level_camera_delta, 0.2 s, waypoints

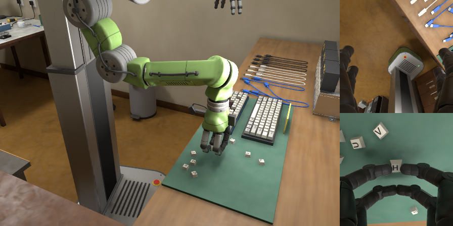R 143 539 665, 5 100 -2, 49 -1 87, 10, tips 18 -13 131, 18 13 130, -18 6 131, -18 -6 130. L 276 262 1386, 0 100 0, 39 0 -92, 126, tips 18 74 147, 18 -74 147, -18 -74 147, -18 74 147. Base. Camera 1378, 0 52 85, 100 0 0

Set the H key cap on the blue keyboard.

R507497518500481500490t500503498i500497498m500496498r500503498 L500500500500501500500 B501500500
